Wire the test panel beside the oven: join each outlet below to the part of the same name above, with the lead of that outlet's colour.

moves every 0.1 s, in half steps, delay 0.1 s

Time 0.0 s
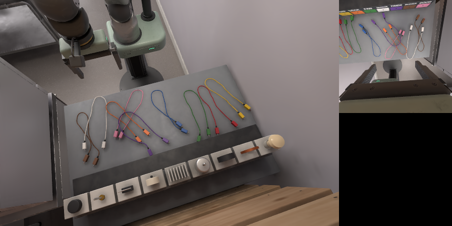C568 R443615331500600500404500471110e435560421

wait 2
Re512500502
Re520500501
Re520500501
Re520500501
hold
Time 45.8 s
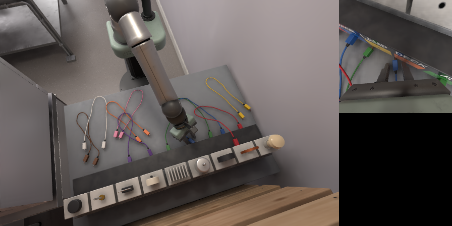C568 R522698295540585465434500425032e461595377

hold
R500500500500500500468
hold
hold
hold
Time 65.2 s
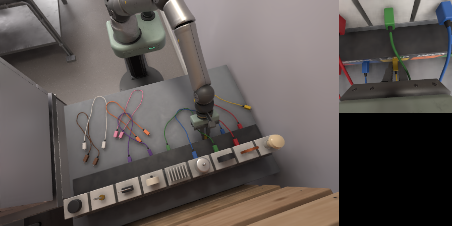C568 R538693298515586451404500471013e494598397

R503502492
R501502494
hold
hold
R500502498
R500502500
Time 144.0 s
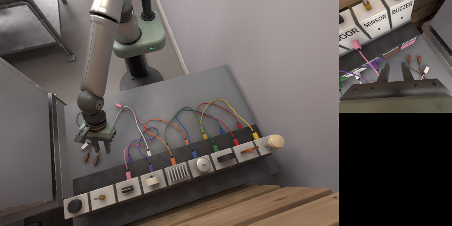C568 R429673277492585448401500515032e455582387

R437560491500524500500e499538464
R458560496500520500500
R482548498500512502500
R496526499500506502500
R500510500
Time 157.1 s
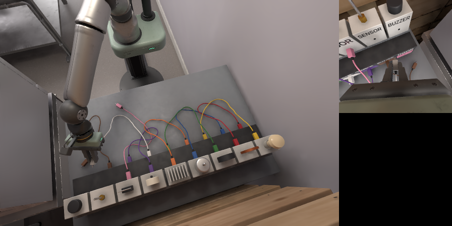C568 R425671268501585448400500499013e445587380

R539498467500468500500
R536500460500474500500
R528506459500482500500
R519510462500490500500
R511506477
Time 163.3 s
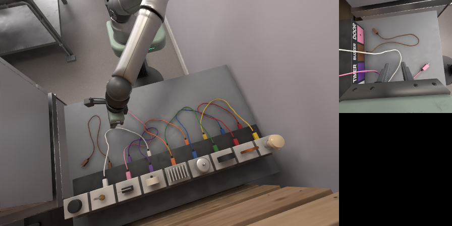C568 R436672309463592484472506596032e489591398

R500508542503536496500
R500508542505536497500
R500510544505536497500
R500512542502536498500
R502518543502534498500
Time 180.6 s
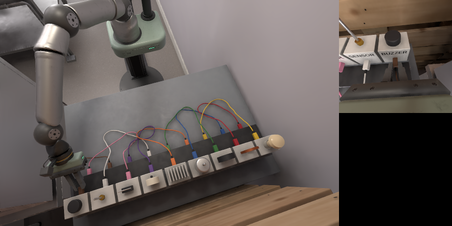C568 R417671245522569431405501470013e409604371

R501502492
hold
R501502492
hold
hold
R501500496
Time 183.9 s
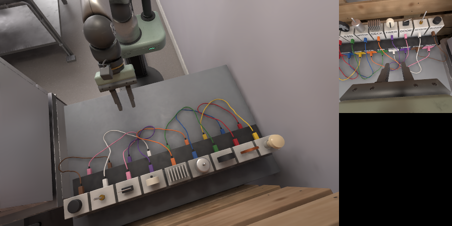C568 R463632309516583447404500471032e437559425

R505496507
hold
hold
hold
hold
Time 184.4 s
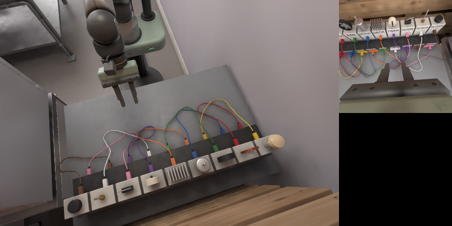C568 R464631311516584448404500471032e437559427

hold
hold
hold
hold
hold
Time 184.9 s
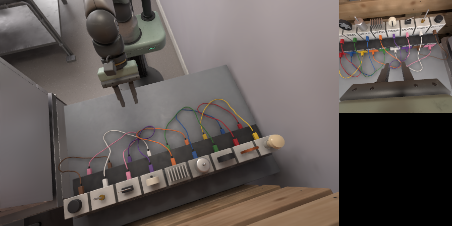C568 R464631310516584448404500471032e437559427

done
